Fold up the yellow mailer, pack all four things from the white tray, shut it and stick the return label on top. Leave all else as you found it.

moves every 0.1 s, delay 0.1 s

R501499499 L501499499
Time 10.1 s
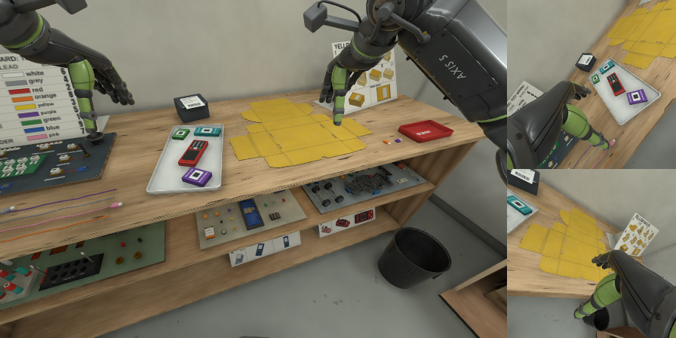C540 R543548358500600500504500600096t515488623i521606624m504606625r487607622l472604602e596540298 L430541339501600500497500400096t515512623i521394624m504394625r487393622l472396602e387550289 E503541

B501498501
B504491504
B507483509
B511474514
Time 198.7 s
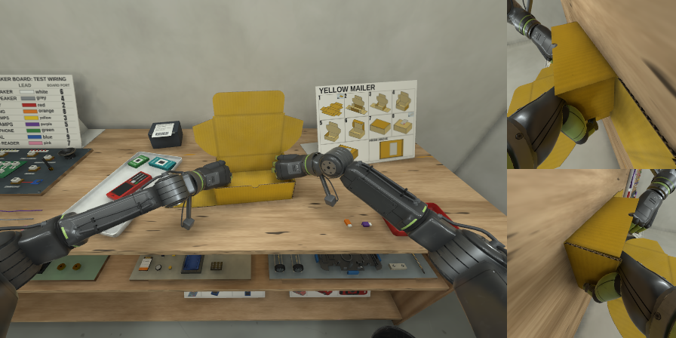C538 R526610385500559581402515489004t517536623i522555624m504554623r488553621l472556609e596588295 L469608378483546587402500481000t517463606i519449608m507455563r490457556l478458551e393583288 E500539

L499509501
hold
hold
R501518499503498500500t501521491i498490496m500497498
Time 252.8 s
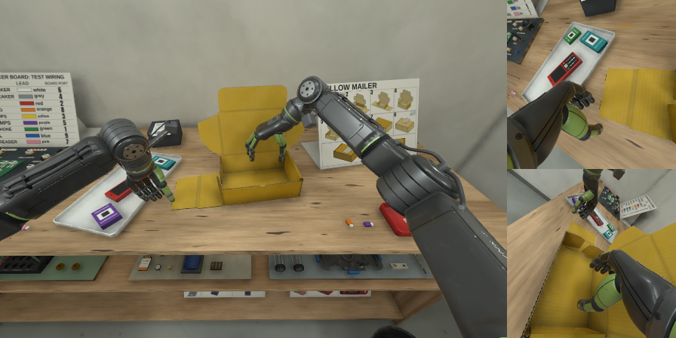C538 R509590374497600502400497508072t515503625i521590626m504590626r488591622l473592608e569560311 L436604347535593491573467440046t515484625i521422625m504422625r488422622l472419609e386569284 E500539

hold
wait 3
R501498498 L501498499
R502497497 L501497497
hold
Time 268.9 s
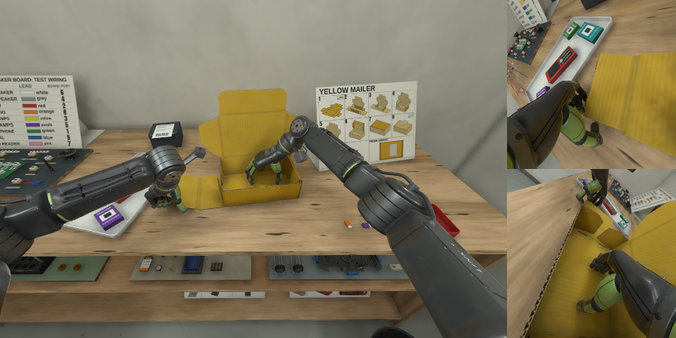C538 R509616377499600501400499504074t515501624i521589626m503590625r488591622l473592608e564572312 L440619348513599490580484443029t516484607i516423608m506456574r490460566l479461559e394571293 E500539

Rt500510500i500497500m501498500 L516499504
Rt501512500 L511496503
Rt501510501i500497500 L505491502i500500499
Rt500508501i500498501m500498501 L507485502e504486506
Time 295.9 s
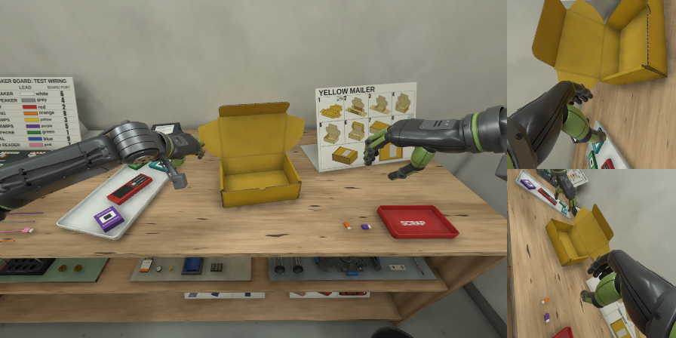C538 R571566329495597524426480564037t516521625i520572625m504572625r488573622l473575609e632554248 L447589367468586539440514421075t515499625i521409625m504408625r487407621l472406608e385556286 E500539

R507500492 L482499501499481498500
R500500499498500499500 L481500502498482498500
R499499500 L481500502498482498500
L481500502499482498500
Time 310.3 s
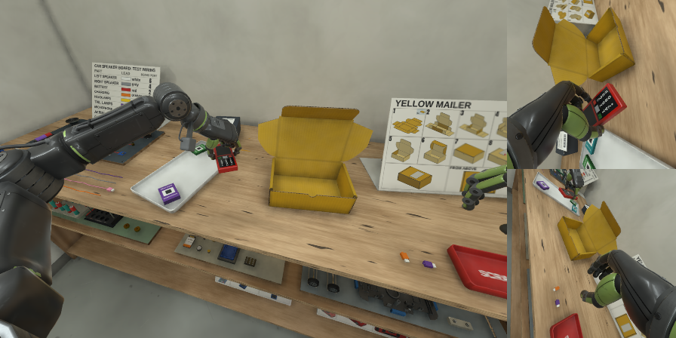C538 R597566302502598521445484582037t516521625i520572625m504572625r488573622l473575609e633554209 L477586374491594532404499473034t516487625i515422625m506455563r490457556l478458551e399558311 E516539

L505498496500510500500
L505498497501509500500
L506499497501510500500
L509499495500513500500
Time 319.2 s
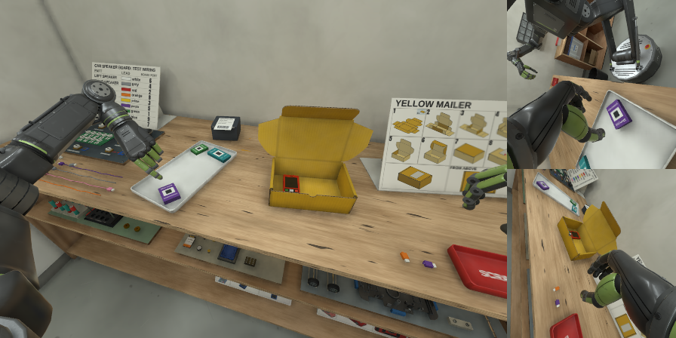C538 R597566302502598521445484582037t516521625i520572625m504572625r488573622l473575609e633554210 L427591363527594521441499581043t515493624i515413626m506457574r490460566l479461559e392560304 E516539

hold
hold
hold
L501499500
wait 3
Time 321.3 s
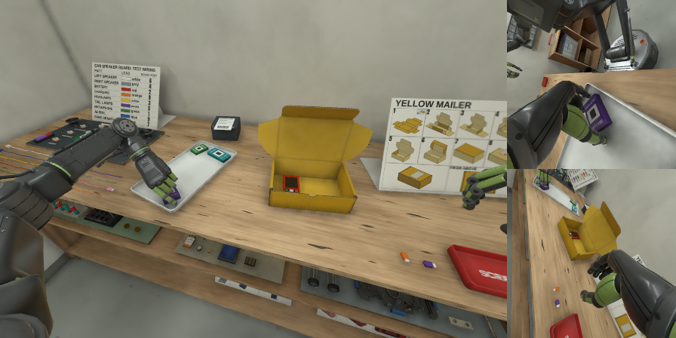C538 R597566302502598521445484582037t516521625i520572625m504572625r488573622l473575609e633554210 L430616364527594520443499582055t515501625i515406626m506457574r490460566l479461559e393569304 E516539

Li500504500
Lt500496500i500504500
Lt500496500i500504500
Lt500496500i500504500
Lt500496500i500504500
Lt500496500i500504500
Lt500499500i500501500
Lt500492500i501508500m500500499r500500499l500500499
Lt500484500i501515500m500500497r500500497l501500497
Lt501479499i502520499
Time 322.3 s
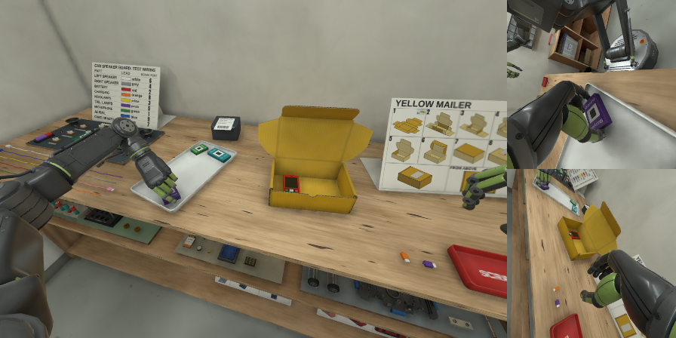C538 R597566302502598521445484582037t516521625i520572625m504572625r488573622l473575609e633554210 L430616364527594520443499582045t515494624i515412625m506457574r490460566l479461559e393569304 E516539

Lm500500497r500500497l501499497
Lt501479498i501521498m500500497r500500497l501499497
Lm500500497
Lm500500497r500500497l500500498
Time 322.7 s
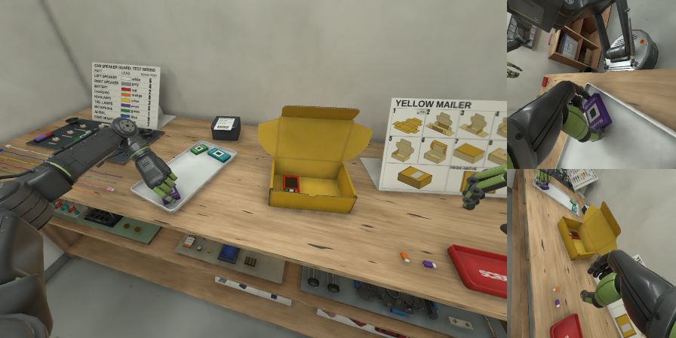C538 R597566302502598521445484582037t516521625i520572625m504572625r488573622l473575609e633554210 L430616364527594520443499582042t515492625i515414626m506457569r490460561l479460555e393569304 E516539

Lt501480498m500500497r500500497l500500498
L500493498e498495499
L499481496m500500497r500499498l500499498e495490496
L498470494
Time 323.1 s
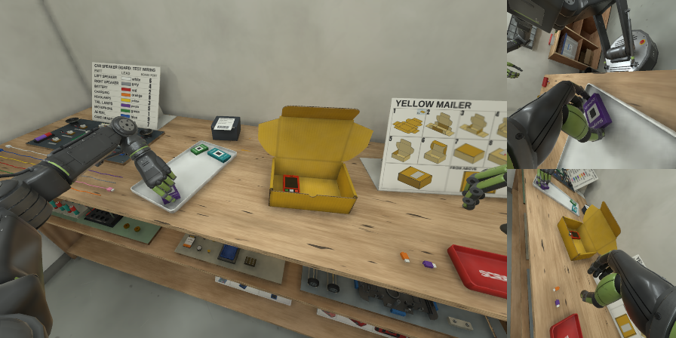C538 R597566302502598521445484582037t516521625i520572625m504572625r488573622l473575609e633554209 L430614363527594520443499582042t515492625i515414626m506457566r490460558l479460553e393568304 E516539

L499463492
L500459491m500499498r499499499l500499499
L499457491
L503460492500499500500
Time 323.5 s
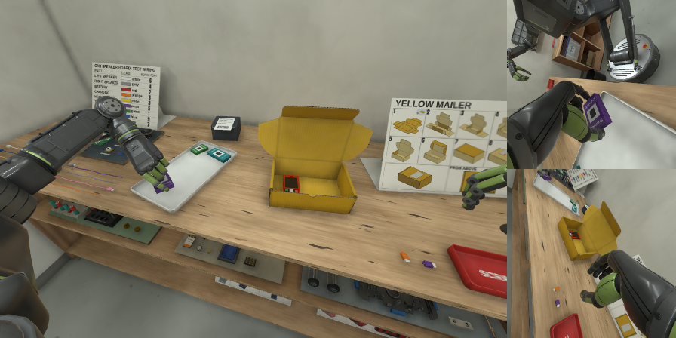C538 R597566302502598521445484582037t516521625i520572625m504572625r488573622l473575609e633554210 L430595360527594520443499582043t515492625i515414625m506456563r490459557l478459551e390562302 E516539

L511467495500496500500r500499499
L522478500500491500500
L533491504500486500500
L540498507500483500500e502499502
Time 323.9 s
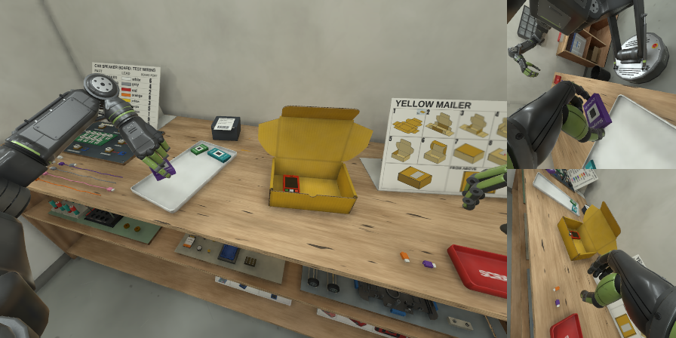C538 R597566302502598521445484582037t516521625i520572625m504572625r488573622l473575609e633554210 L438586360524594524433498574043t515492625i515414625m506456563r490458556l478459551e390560302 E516539

L542500508500482499500
L542500509500481499500
L542500510500481499500
L542499510500482499500
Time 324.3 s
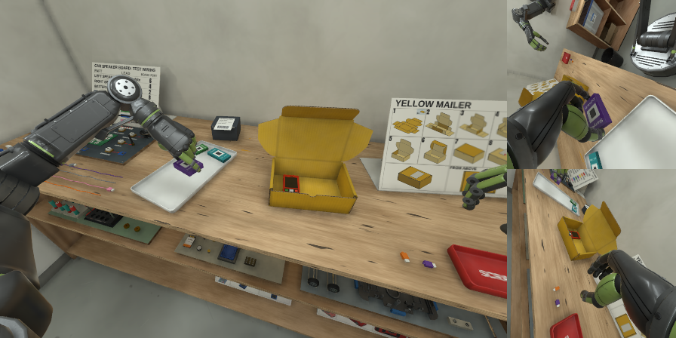C538 R597566302502598521445484582037t516521625i520572625m504572625r488573622l473575609e633554210 L454586364517594528417499555043t515492625i515414625m506456563r490458556l478459551e392560304 E516539

L541500509500482499500
L541500509501482499500
L542499509501481499500e515495513
L543499508500483499500
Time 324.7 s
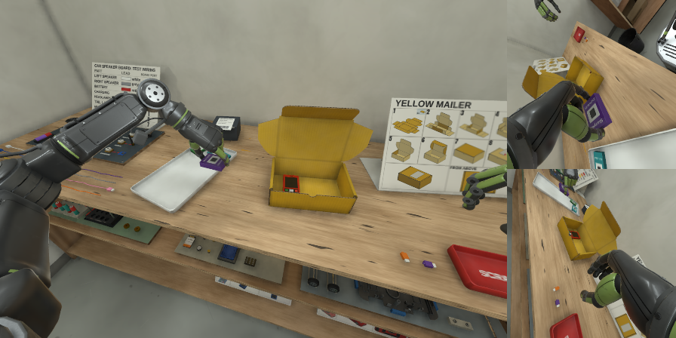C538 R597566302502598521445484582037t516521625i520572625m504572625r488573622l473575609e633554210 L472586368510594532405500530043t515492625i515414625m506456563r490458556l478459551e397561309 E516539

L543500505501486499500
L543501502501491500500
L544501499501496500500
L543501497
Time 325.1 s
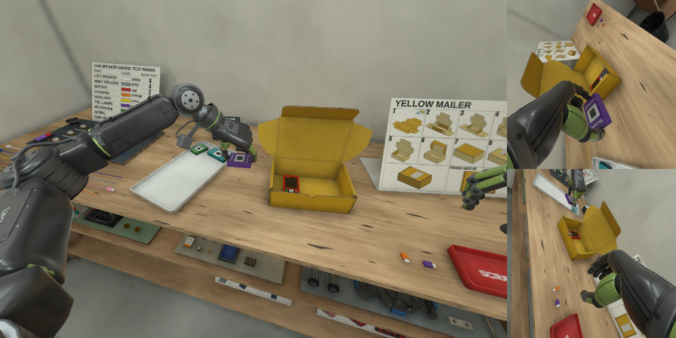C538 R597566302502598521445484582037t516521625i520572625m504572625r488573622l473575609e633554210 L491587370504594533401500513043t515492625i515414625m506456563r490458556l478459551e406560316 E516539

L542501494
L542501492e529494513
L543501493e531493512
L543500494e534497511
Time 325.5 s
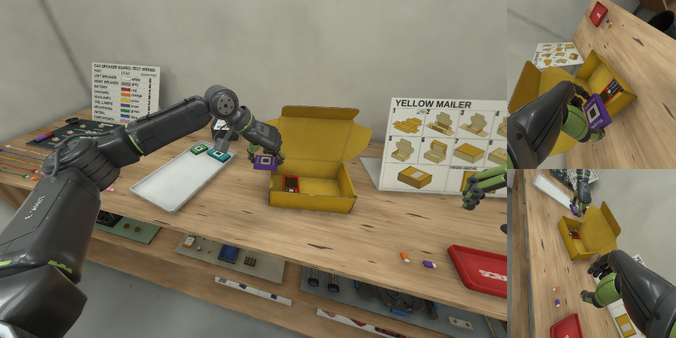C538 R597566302502598520445484582037t516521625i520572625m504572625r488573622l473575609e632554209 L510587368504594533401500513043t515492625i515414625m506456563r490458556l478459551e419558322 E516539

L543501494500500501500
L542502494
L542501493
L541501494
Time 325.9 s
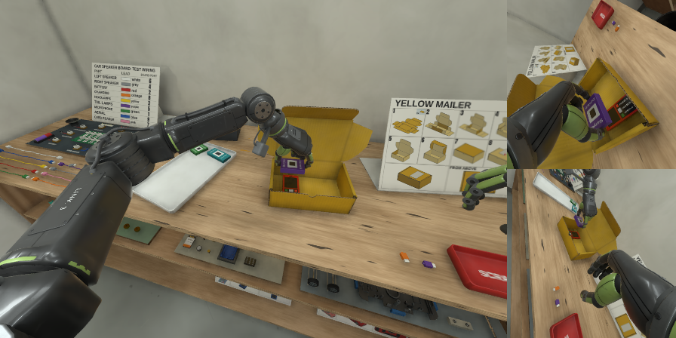C538 R597567302502598521445484582037t516521625i520572625m504572625r488573622l473575609e632554209 L532589366502595533401498513043t515492625i515414625m506456563r490458556l478459551e439557327 E516539

L538502495
L536504497
L535505500
L526504500
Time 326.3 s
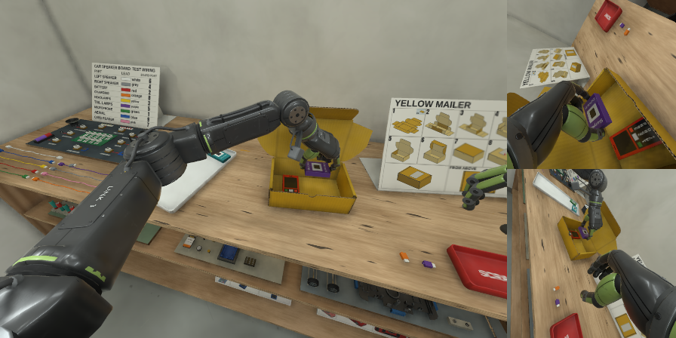C538 R597566302502598521445484582037t516521625i520572625m504572625r488573622l473575609e632554209 L547591365502595533401498513043t515492625i515414625m506456563r490458556l478459551e452557328 E516539

L512501499
hold
hold
hold
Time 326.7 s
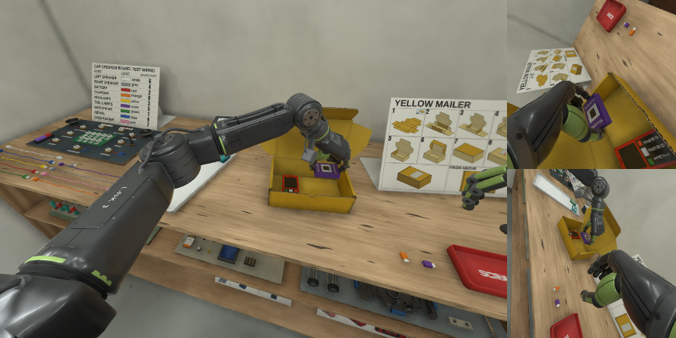C538 R597566302502598521445484582037t516521625i520572625m504572625r488573622l473575609e632554210 L552592365503594533401498513043t515492625i515414625m506456563r490458556l478459551e459558327 E516539

hold
hold
hold
hold
L497498500
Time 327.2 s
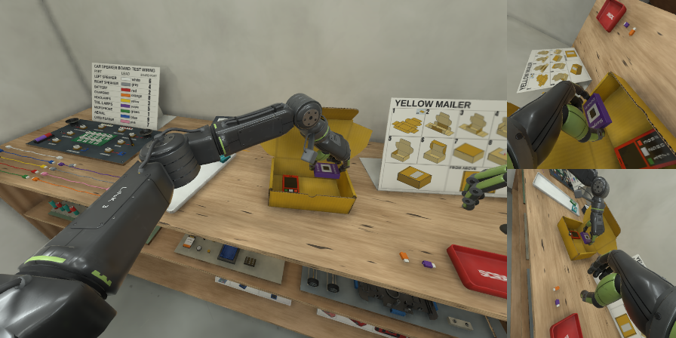C538 R597566302502598521445484582037t516521625i520572625m504572625r488573622l473575609e632554209 L552592365503594533401499513043t515492625i515414625m506456563r490458556l478459551e459558327 E516539

hold
hold
hold
L501516502e503504500
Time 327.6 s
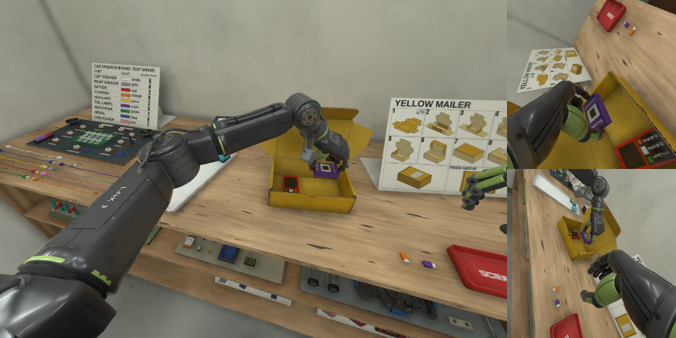C538 R597566302502598521445484582037t516521625i520572625m504572625r488573622l473575609e632554209 L552592365503594533401499513043t515492625i515414625m506456563r490458556l478459551e458558327 E516539

L503534505
L502539504
L500534501
L498527499
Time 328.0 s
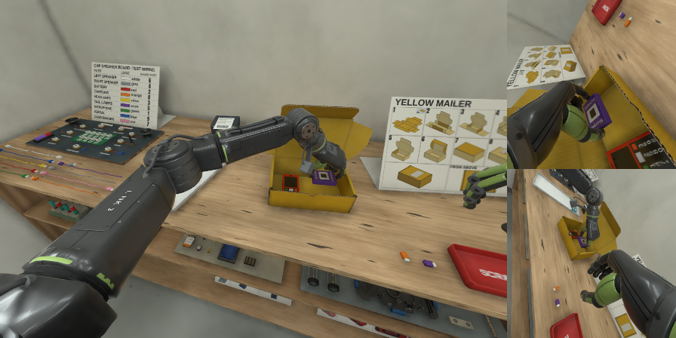C538 R597566302502598521445484582037t516521625i520572625m504572625r488573622l473575609e632554210 L553603367503594533401498513043t515492625i515414625m506456563r490458556l478459551e459562327 E516539

L498520499
L499516499
L499513500
L499507500
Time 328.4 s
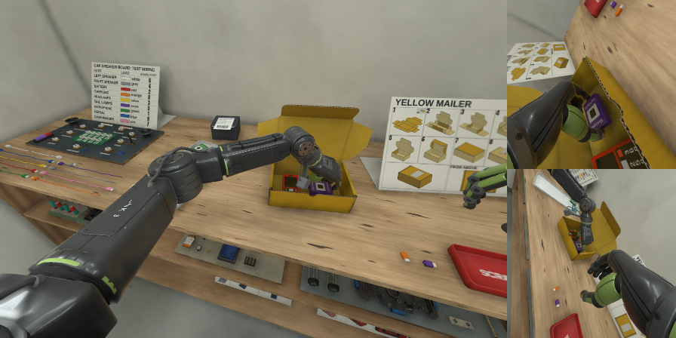C538 R597566302502598521445484582037t516521625i520572625m504572625r488573622l473575609e632554210 L553613367503594533401498513043t515492625i515414625m506456563r490458556l478459551e459568326 E516539

L499501499
hold
hold
Lt500485499i501516499r500499500
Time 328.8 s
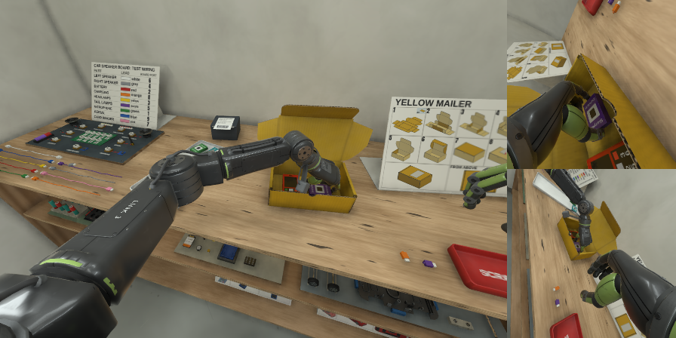C538 R597566302502598521445484582037t516521625i520572625m504572625r488573622l473575609e632554210 L553615367503594533401499513043t515493625i515414625m506456563r490458556l478459551e459569326 E516539

Lt500495500i500505500
Lt500501500i500499500r500501500
Lt500503500i500497500r500501500
Lt500505500i500495500
Lt500507500i500493500m500501505r500501504l500500503
Lm500502507l500501503
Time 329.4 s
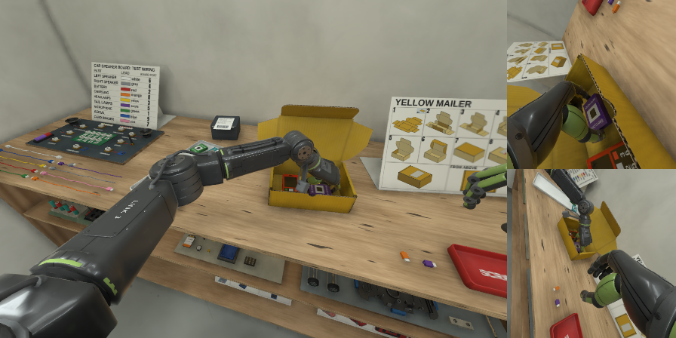C538 R597566302502598521445484582037t516521625i520572625m504572625r488573622l473575609e632554210 L553615367503594533401499513050t515497625i514409625m506456563r490458556l478459551e459569326 E516539

Lt500503500m500502507r500501507l501502506
Lm500500506l500501503
Lm500499505r500500504l500500503
Ll500500502
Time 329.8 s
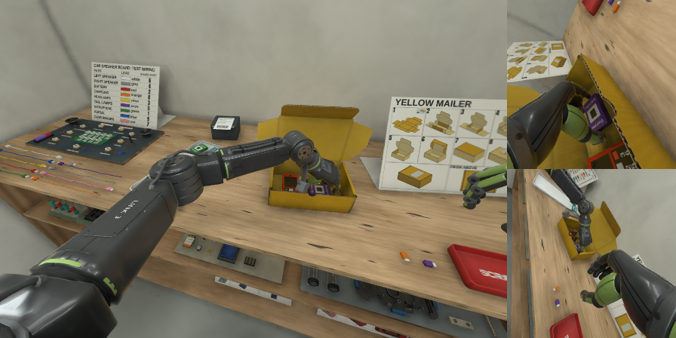C538 R597566302502598521445484582037t516521625i520572625m504572625r488573622l473575609e632554210 L553615367503594533401499513055t515501625i514405625m506458571r490460563l479460556e459569326 E516539

Lr500500502
hold
L499497499l500500501
L499485499
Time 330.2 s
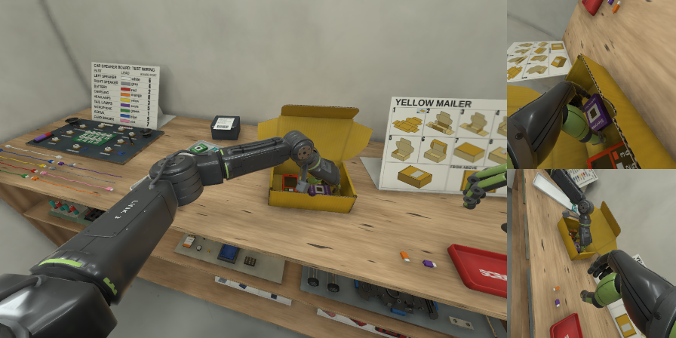C538 R597566302502598521445484582037t516521625i520572625m504572625r488573622l473575609e632554210 L553615367503594533401498513056t515501625i514405625m506457574r490460566l478460558e459569326 E516539

L499470498
L498456497l501500501e500475503
L496450496
L489454497
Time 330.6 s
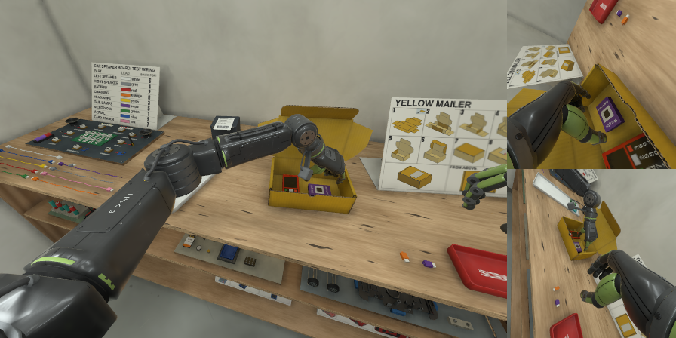C538 R597566302502598521445484582037t516521625i520572625m504572625r488573622l473575609e632554210 L553601366503594533401499513056t515501625i515405625m506457574r490460566l479460559e459564327 E516539

L478465499
L464477501500499500500
L452489503l500501500
L447495505500500499500e452501498
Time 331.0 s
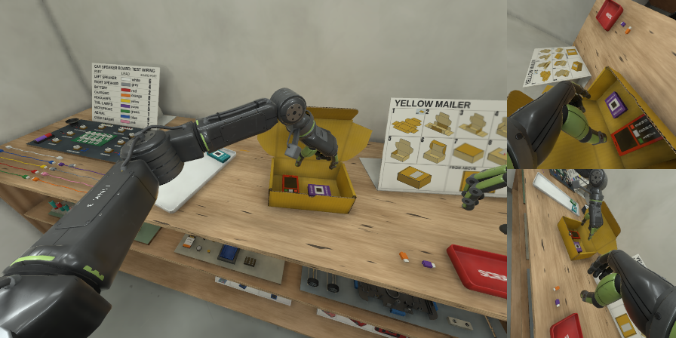C538 R597567302502598521445484582037t516521625i520572625m504572625r488573622l473575609e632554210 L541588366503594534401499512056t515501625i515405625m506457574r490460566l479460559e450557328 E516539

L445496505e452500495
L444496504
L444497503
L445498504
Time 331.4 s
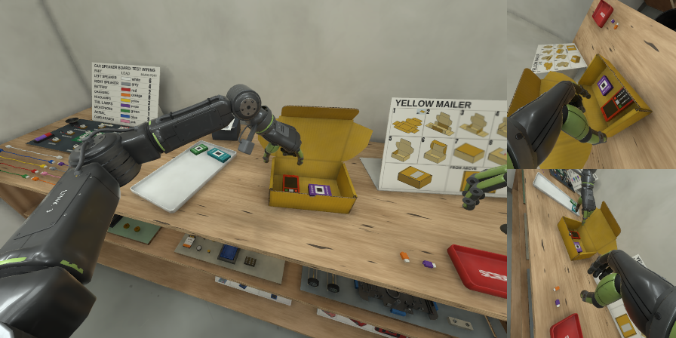C538 R597566302502598521445484582037t516521625i520572625m504572625r488573622l473575609e632554209 L517587368504594534401500512056t515501625i515405625m506457574r490460566l479461559e429557325 E516539

L445499506500499500500
L449498506500498500500
L455497508500496500500e471499485
L466499514501491501500e482497490
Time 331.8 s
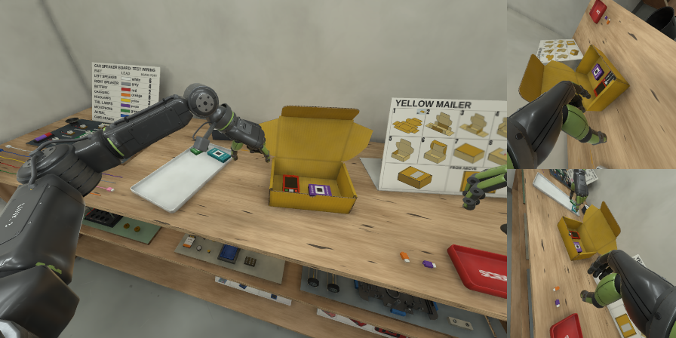C538 R597566302502598521445484582037t516521625i520572625m504572625r488573622l473575609e633554209 L492586371503594534400500509056t515501625i515405625m506457574r490460566l479461559e408560317 E516539

L476501520501486501500e491495495
L483502525502483501500
L486501528503481501500
L487501528503481502500
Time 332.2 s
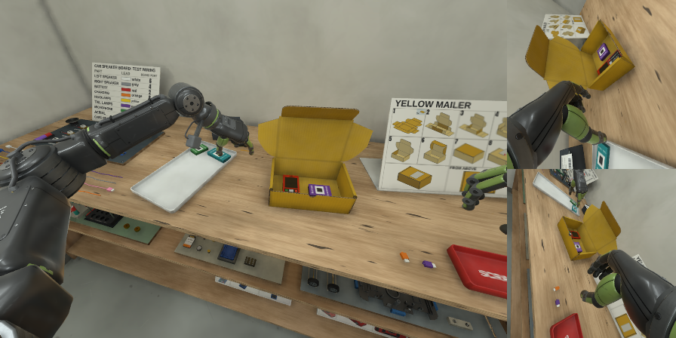C538 R597566302502598521445484582037t516521625i520572625m504572625r488573622l473575609e633554209 L483587382493593536401499484056t515501625i515405625m506457574r490460566l479461559e406558316 E516539

L487501528503481502500
L487501527503481501500
L487502527503481501500
L486502528503481502500
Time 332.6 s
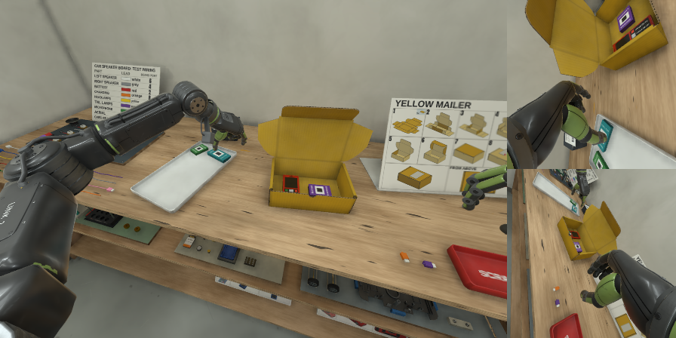C538 R597566302502598521445484582037t516521625i520572625m504572625r488573622l473575609e633554209 L476588394480591535410497456056t515501625i515405625m506457574r490460566l479461559e410557318 E516539

L486502528503482502500
L486502528503482501500
L486502527503481501500
L486502527503481502500
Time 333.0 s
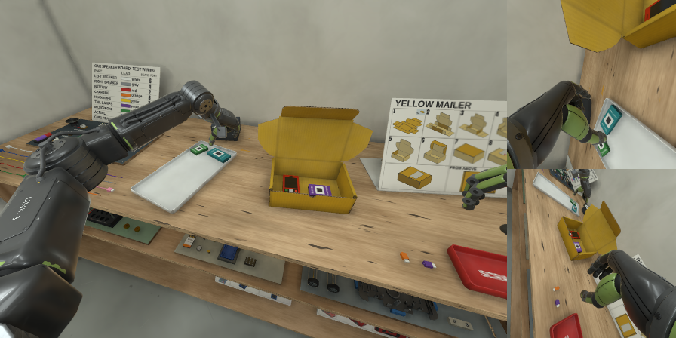C538 R597566302502598521445484582037t516521625i520572625m504572625r488573622l473575609e632554209 L471590405470590532424498435056t515501625i515405625m506457574r490460566l479461559e415557320 E516539

L487502526503483502500
L493501516502490501500
hold
hold
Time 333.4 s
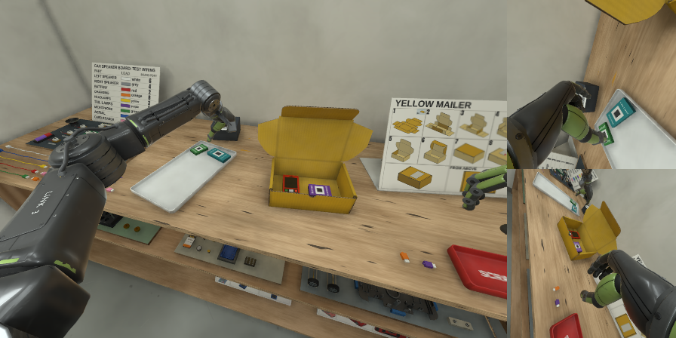C538 R597566302502598521445484582037t516521625i520572625m504572625r488573622l473575609e632554209 L466591414462588527439498421056t515501625i515405625m506457574r490460566l479461559e422556323 E516539

L499498498500500500500
L499499499
hold
hold
hold
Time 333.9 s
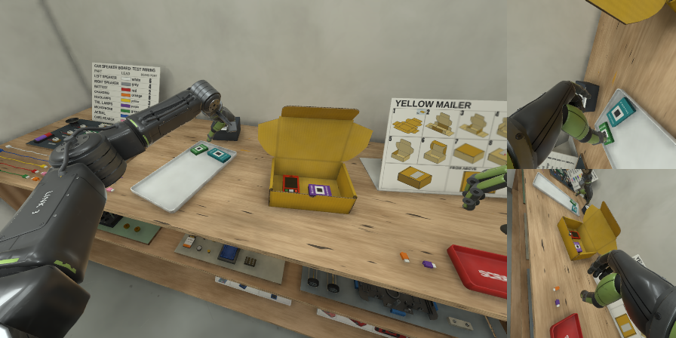C538 R597566302502598521445484582037t516521625i520572625m504572625r488573622l473575609e632554209 L466590414462588527439498421056t515501625i515405625m506457574r490460566l479461559e423556324 E516539

hold
L500499499
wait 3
L499503505503495494500t500489500i500511500
L500506511505490488500
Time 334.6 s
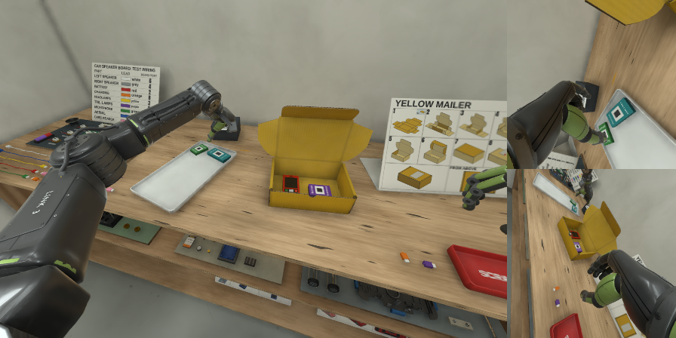C538 R597566302502598521445484582037t516521625i520572625m504572625r488573622l473575609e632554209 L467591414463589528439499421055t515501625i515405625m506457574r490460566l479461559e423556324 E516539

L499507514505488486500t500489500i501511500e501506500
L499506514505488486500t500490500
L499507513506488487500t500492500i501509500m500500499r500500499l500500499
L499509512506488487500t500498500i500504500m500500501r499500500l500499500
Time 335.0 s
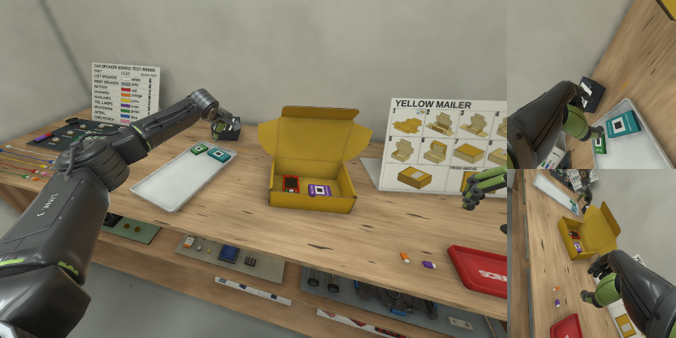C538 R597566302502598521445484582037t516521625i520572625m504572625r488573622l473575609e632554209 L467595420477593529457517412035t515487625i515418626m506457574r490460566l479461559e423559324 E516539

L499508512506488486500i500501500m500500501r500500501
L499508512506489486500t501486498i501515498m500500499r500500499l500500499
L499508512506489487500t500498500i500501500m500500499r500500501l500501500
L499508512506488487500t500491499i500509499m500500498r500500499l500500499
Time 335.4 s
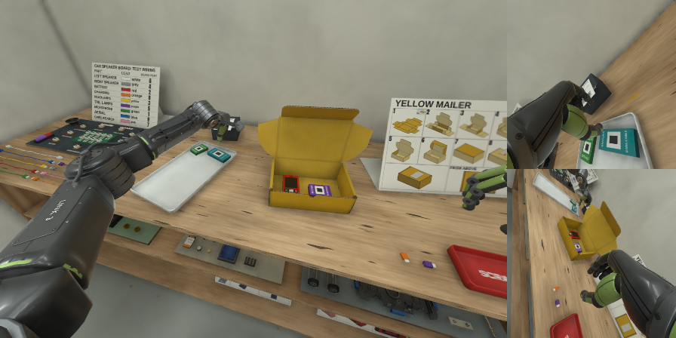C538 R597566302502598521445484582037t516521625i520572625m504572625r488573622l473575609e632554209 L467599427492593535481533408019t516478624i516430625m506457573r490460565l479461559e425566324 E516539

L499509511505489488500t499506500i499492500m500500501r500500501l500500501
L500511510504492490500
L500514506503495494500
L500517502502497497500
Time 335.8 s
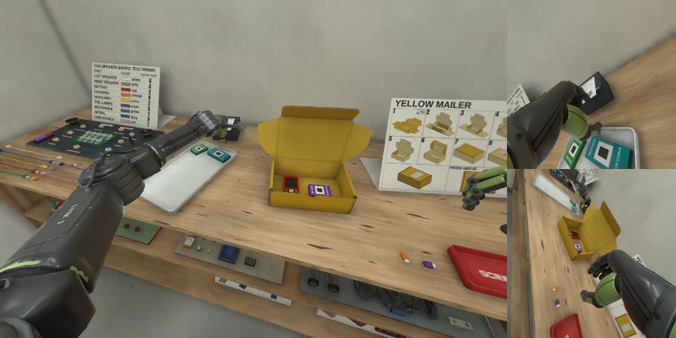C538 R597566302502598521445484582037t516521625i520572625m504572625r488573622l473575609e632554209 L468604431501592540497540408027t515482624i515423625m506457574r490460566l478461559e427569324 E516539

L500515500501499499500
L498512500
L498506500
hold
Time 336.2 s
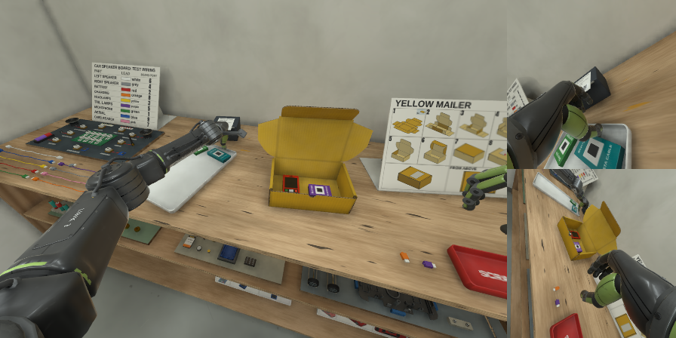C538 R597566302502598521445484582037t516521625i520572625m504572625r488573622l473575609e632554209 L468610432501591541499541409029t514484624i515422625m506457574r490460566l478461560e429573324 E516539

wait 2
L500500499
L499501499
L499502499
L499502499
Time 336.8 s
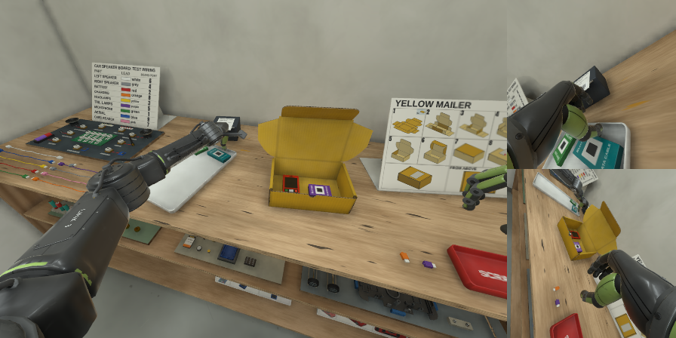C538 R597566302502598521445484582037t516521625i520572625m504572625r488573622l473575609e632554209 L468611432501591541499541409029t514484624i515422625m506457574r490460566l478461560e429574323 E516539

L500502499
L500502499
L500502499
hold
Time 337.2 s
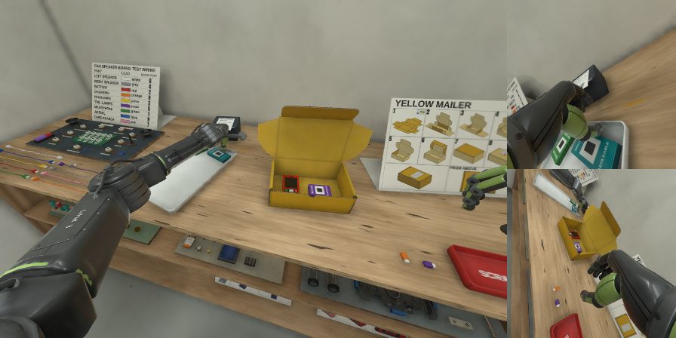C538 R597566302502598521445484582037t516521625i520572625m504572625r488573622l473575609e632554209 L468613431501591541499541409029t514484624i515422625m506457574r490460566l478461560e429574323 E516539

hold
hold
L498498497
L496498496
L495498495
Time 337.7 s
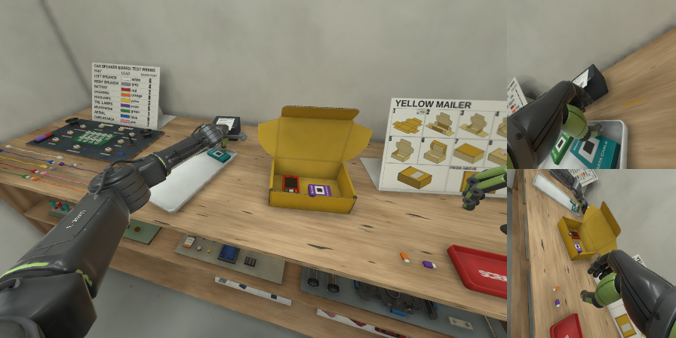C538 R597566302502598521445484582037t516521625i520572625m504572625r488573622l473575609e632554209 L468613431501591541499541409029t514484624i515422625m506457574r490460566l478461560e429575323 E516539

L495498495
L496499495
L496499495
hold
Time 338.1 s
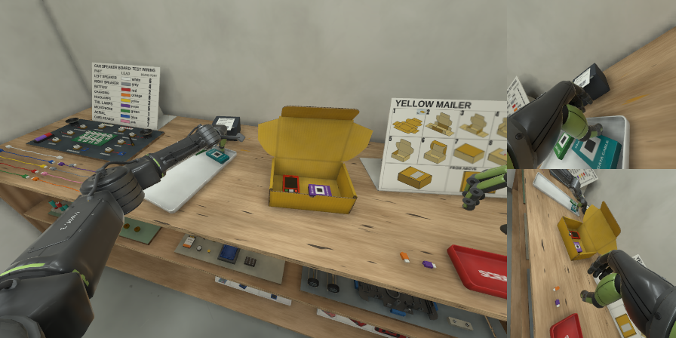C538 R597566302502598521445484582037t516521625i520572625m504572625r488573622l473575609e632554209 L466613429501591541499541409029t515483624i515422625m506457574r490460566l478461560e426575322 E516539

hold
hold
L499488498499501501500t500513500i500488500e498491502
L499477497499502502500t500515500i500486500e495485502
